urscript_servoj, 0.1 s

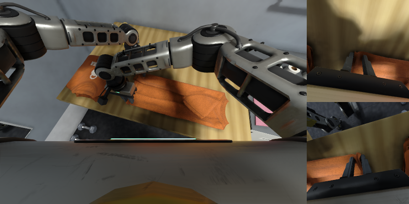R joints 75 -13 -105 73 81 -82 107, 335 116 865, -4 -13 -99, 29 95 -13, 21. L joints 82 19 -108 72 95 -64 -145, 497 69 865, -3 -12 -99, -29 -95 13, 27. Torso joints 474. Base. Head 0 64. Camera 101 0 1325, 44 0 -90, 0 -100 0
servoj([1.3152, -0.2328, -1.8383, 1.2825, 1.4223, -1.4333, 1.8617]) # right
rq_move(207) # right
servoj([1.4250, 0.3275, -1.8819, 1.2554, 1.6567, -1.1122, -2.5281]) # left
rq_move(192) # left
set_torso([0.474])
set_base([0.000, 0.000, 0.0000])
set_head([-0.0012, 1.1185])

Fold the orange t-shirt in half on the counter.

servoj([1.3096, -0.2477, -1.8426, 1.2498, 1.4410, -1.4627, 1.8424]) # right
rq_move(216) # right
servoj([1.4047, 0.3337, -1.8588, 1.2436, 1.6837, -1.0999, -2.5603]) # left
rq_move(216) # left
set_base([0.000, 0.000, 0.0001])
